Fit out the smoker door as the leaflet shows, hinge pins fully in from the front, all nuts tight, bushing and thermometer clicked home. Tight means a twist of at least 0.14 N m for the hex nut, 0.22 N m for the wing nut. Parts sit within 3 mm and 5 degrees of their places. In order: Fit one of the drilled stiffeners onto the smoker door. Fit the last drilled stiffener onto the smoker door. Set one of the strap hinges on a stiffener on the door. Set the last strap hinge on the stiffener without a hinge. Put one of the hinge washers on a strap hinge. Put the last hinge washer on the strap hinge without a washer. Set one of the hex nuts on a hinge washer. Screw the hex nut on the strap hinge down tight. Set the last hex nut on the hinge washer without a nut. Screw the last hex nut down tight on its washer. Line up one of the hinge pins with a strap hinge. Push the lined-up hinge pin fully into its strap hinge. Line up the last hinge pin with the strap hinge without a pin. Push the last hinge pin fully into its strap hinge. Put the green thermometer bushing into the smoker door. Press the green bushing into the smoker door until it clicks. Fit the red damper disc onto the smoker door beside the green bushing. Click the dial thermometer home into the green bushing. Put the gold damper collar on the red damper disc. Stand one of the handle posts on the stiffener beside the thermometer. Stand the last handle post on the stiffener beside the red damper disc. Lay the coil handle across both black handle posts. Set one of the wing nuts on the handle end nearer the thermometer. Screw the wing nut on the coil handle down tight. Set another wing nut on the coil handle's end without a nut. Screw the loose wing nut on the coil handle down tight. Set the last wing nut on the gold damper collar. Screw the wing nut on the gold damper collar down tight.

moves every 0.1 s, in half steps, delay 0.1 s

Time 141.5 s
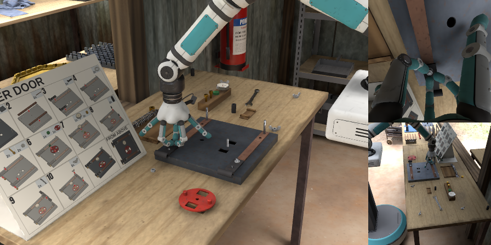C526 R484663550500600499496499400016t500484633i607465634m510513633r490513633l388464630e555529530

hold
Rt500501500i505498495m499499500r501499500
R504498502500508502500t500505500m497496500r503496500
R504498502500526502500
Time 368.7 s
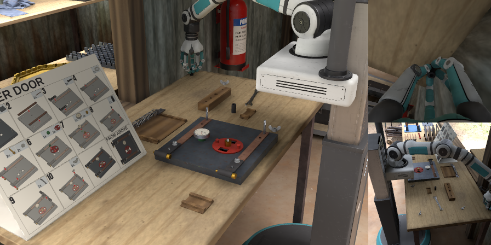C526 R500666736500600500443500582018t500493648i519494647m512518647r487518647l481494647e550557658

Rt500502497i494502497m495493496r504494497l506502497
Ri495502498m496495497r504496498l505501498
Rt500504498l503501499
Ri498501499r503498499
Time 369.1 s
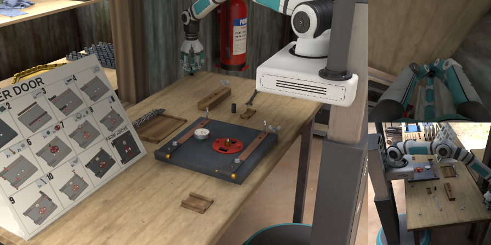C526 R500666736500600500443500582015t500492646i514495644m511515646r488516646l486496644e550557658

hold
R502486498
R502472498
R502450498
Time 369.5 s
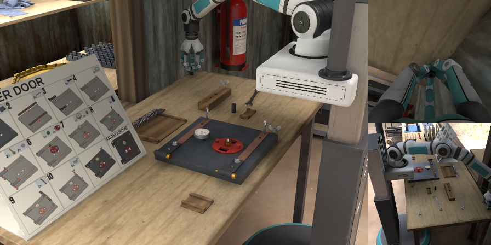C526 R500664736500600500443500582015t500492646i514496644m512515646r488516646l487496644e550557658

R500434498
R500446498
R502476496
Rr503497498
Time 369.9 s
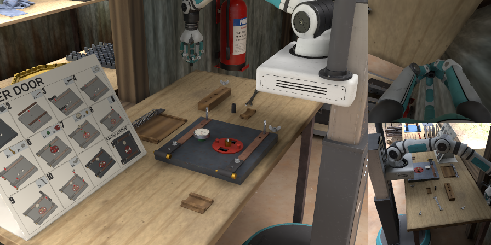C526 R500654736499600500443499582015t500492646i514496644m512515646r488516646l487496644e551550657

Rt500505497i498500499m495496497r504496497l503501498
Rt500506497i496501498m494495497r505495497l504501498
B499503500
B498509500
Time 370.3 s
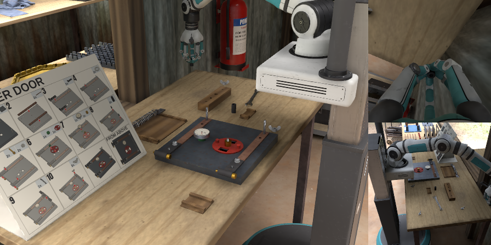C526 R500654735500600500443500582015t500493646i513496644m511515646r488516646l487496644e551549657

Rm495494496 B497517500
B496525500
B495533500
Rt500504497i499500499m495496497r503496498l502500499 B493540500
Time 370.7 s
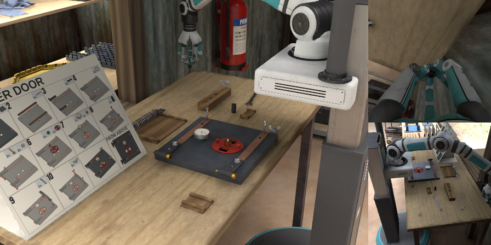C526 R497654728499600500443500582014t500493646i513496644m511515646r489516646l487496644e549549650

Rt500503498i500499500m496497498r503497499l501500500 B492546500
Rr503497498 B491551500
Ri499500500l501500499 B491556500
R500498498 B490560500
